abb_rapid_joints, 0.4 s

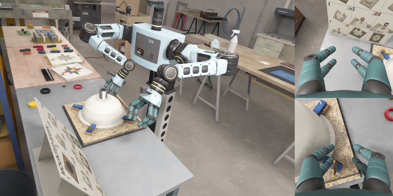R joints 95 11 -121 131 -123 95 65, 333 -80 67, 50 -27 -82, -49 -87 0, 43, tips 19 -30 131, 19 30 131, -19 29 131, -19 -32 131. L joints -37 103 36 110 -102 52 -55, 555 384 230, 61 -1 -79, -1 -100 0, 38, tips 18 27 131, 19 -27 131, -19 -27 131, -19 27 130. Torso joints 772. Base. Camera 1049 806 712, -68 -54 -50, -67 73 13
T_ROB_R: MoveAbsJ [95.0,10.7,-121.4,131.1,-123.2,95.3,65.2], vmax, fine, tool0;
T_ROB_R: g_MoveTo 43.2;
T_ROB_R: Set_thumb [18.7,-29.6,131.1];
T_ROB_R: Set_index [18.6,29.8,131.1];
T_ROB_R: Set_middle [-18.6,29.4,131.0];
T_ROB_R: Set_ring [-18.6,-32.4,131.4];
T_ROB_L: MoveAbsJ [-37.0,103.0,36.1,110.3,-101.7,51.9,-54.9], vmax, fine, tool0;
T_ROB_L: g_MoveTo 37.7;
T_ROB_L: Set_thumb [18.2,26.9,130.6];
T_ROB_L: Set_index [18.6,-27.0,130.8];
T_ROB_L: Set_middle [-18.6,-27.1,130.5];
T_ROB_L: Set_ring [-18.6,26.7,130.5];
Set_torso [772.0];
Set_base [0.0,0.0,0.0];

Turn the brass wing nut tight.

T_ROB_R: MoveAbsJ [93.9,11.2,-123.1,137.8,-124.6,98.9,71.2], vmax, fine, tool0;
T_ROB_R: g_MoveTo 43.4;
T_ROB_R: Set_thumb [18.7,-30.4,131.1];
T_ROB_R: Set_index [18.6,29.9,131.0];
T_ROB_R: Set_middle [-18.6,30.1,130.8];
T_ROB_R: Set_ring [-18.6,-30.7,130.6];
T_ROB_L: MoveAbsJ [-36.9,102.8,36.1,110.4,-101.8,52.0,-55.0], vmax, fine, tool0;
T_ROB_L: g_MoveTo 37.5;
T_ROB_L: Set_thumb [18.4,26.8,130.4];
T_ROB_L: Set_index [18.6,-27.1,130.8];
T_ROB_L: Set_middle [-18.6,-26.9,130.5];
T_ROB_L: Set_ring [-18.6,26.6,130.5];
Set_base [0.2,0.2,0.0];
